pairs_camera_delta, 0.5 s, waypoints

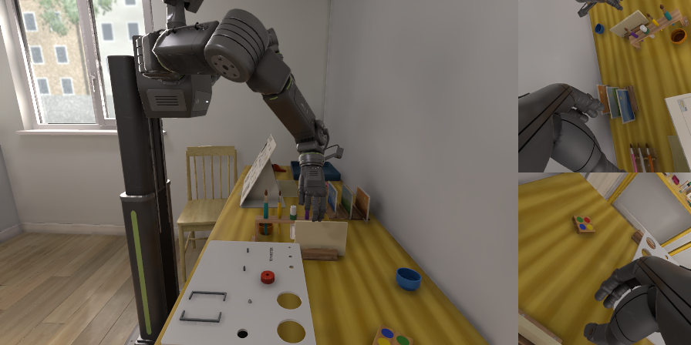R 141 102 640, 1 93 38, -6 38 -92, 26, tips 13 20 105, 19 58 105, 5 59 106, -9 34 56, -18 33 50. L 84 -288 974, 9 73 67, -52 -54 66, 81, tips 13 10 103, 18 -89 104, 3 -90 105, -11 -90 102, -24 -88 86. Base. Camera 406, 0 -97 -25

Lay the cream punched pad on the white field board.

R: position x=+26 y=-1 z=+40 rotation rx=+2.4 ry=+0.1 rz=-0.4 thumb thumb_x=+0 thumb_y=+0 thumb_z=+0 index index_x=+0 index_y=-1 index_z=+0 middle middle_x=+0 middle_y=+0 middle_z=+0 ring ring_x=+0 ring_y=+0 ring_z=+0 little little_x=+0 little_y=+0 little_z=+0 | L: position x=+0 y=+0 z=+1 rotation rx=+0.0 ry=+0.0 rz=+0.1 | base forward=+0 left=+0 turn_left=+0.0
